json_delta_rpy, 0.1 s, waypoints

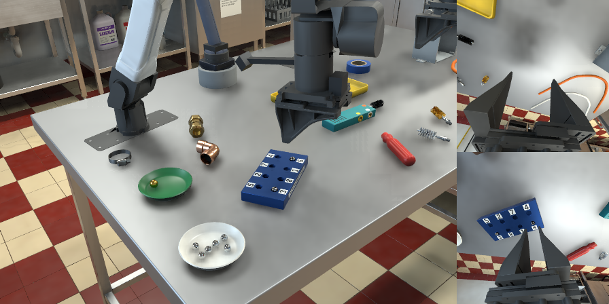R 401 -196 66, 5 1 -100, -26 96 0, 22. L 395 294 111, 2 -2 -100, -6 100 -2, 75. Camera 810 -697 413, -65 57 -51, 68 73 -5

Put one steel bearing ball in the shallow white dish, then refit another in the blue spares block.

{"right": {"position": {"x": 1.0, "y": 0.0, "z": -10.6}, "rotation": {"roll": 0.1, "pitch": -0.3, "yaw": 0.7}}}
